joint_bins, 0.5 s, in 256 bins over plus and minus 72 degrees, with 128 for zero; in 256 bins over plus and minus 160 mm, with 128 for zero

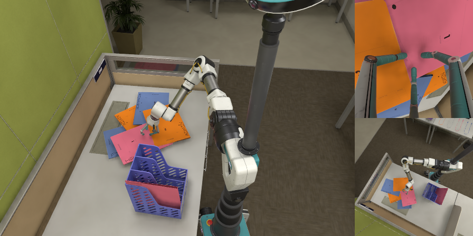R joints 11 99 -54 120 40 -40 86, 428 -580 46, 35 -20 -92, 79 -47 40, 40, tips 0 -26 199, 23 13 199, -23 14 200. Torso joints 361. Base. Camera 330 601 1452, -7 -67 -74, -99 14 -4

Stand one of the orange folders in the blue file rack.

130 133 135 131 141 125 120 60 128 129 128 128 128 128 128 128 128 128 128 128 128
